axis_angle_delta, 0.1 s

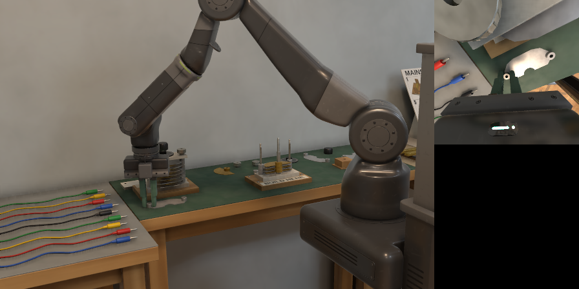R 446 406 15, 0 0 -100, -38 -93 0, 13. Base. Camera -826 749 494, 89 -38 -25, -40 -92 -3

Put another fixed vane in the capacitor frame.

position: 0.1 0.0 1.4; rotation: 0.56 -0.83 -0.02 0.1; gripper: 0.0
